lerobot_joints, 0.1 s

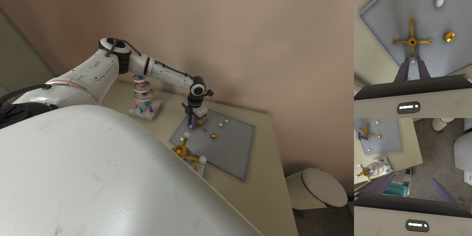R joints 157 38 -115 101 -37 102 -123, 325 -181 474, 0 0 -100, 0 -100 0, 128. L joints 89 49 -113 94 88 -66 37, 475 285 32, 0 0 -100, -15 -99 0, 27. Torso joints 356. Base. Head 45 49. Camera 126 55 563, 47 46 -75, 70 -71 0
{"right_j1.pos": 157.2, "right_j2.pos": 38.0, "right_j3.pos": -114.7, "right_j4.pos": 100.7, "right_j5.pos": -37.1, "right_j6.pos": 102.2, "right_j7.pos": -123.1, "right_grip.pos": 100, "left_j1.pos": 89.4, "left_j2.pos": 49.4, "left_j3.pos": -113.2, "left_j4.pos": 93.9, "left_j5.pos": 87.7, "left_j6.pos": -66.4, "left_j7.pos": 36.6, "left_grip.pos": 21, "t1.pos": 356.4, "forward.pos": 0.0, "left.pos": 0.0, "turn_left.pos": 0.0, "pan.pos": 44.7, "tilt.pos": 48.7}

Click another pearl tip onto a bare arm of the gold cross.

{"right_j1.pos": 157.2, "right_j2.pos": 38.0, "right_j3.pos": -114.6, "right_j4.pos": 100.8, "right_j5.pos": -37.0, "right_j6.pos": 102.2, "right_j7.pos": -123.1, "right_grip.pos": 100, "left_j1.pos": 90.3, "left_j2.pos": 50.0, "left_j3.pos": -112.9, "left_j4.pos": 94.9, "left_j5.pos": 87.9, "left_j6.pos": -67.3, "left_j7.pos": 36.9, "left_grip.pos": 25, "t1.pos": 356.5, "forward.pos": 0.1, "left.pos": 0.0, "turn_left.pos": 0.0, "pan.pos": 44.6, "tilt.pos": 48.7}
